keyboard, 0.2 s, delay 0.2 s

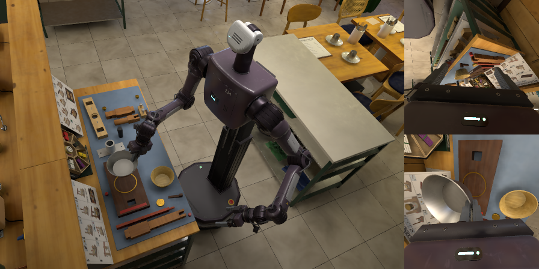R -179 1258 778, -31 93 -21, 77 37 52, 5. L 286 1341 529, -69 70 19, -54 -32 -78, 110. Base. Camera 1490, 11 79 61, 99 -13 0

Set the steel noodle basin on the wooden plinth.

R> f18 s1 x4 L> f18
